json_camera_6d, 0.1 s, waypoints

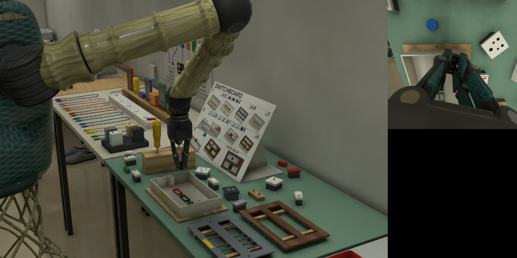R -46 111 1830, 2 94 34, 99 -7 15, 13. Base. Camera 789, -2 -95 -32
{"arm": {"position": [-0.046, 0.111, 1.830], "rotation": [-0.166, -0.329, 0.930, 0.986, -0.072, 0.151], "gripper": 0.013}, "base": [0.000, 0.000, 0.000]}

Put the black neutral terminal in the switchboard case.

{"arm": {"position": [-0.033, 0.158, 1.751], "rotation": [-0.305, -0.306, 0.902, 0.952, -0.111, 0.284], "gripper": 0.006}, "base": [0.001, 0.000, 0.000]}
